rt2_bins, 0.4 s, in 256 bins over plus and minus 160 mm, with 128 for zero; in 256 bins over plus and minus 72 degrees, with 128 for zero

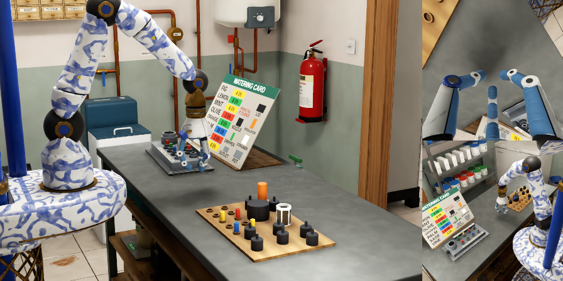R 429 -56 90, 0 1 -100, -22 98 1, 28, tips 0 -22 147, 19 11 147, -19 11 146. Base. Camera -233 -1672 620, 39 89 -25, 91 -41 -2

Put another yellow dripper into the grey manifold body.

0 115 40 120 128 128 128 204 128 128 128 128 128 128 128 128 128 128 128 128
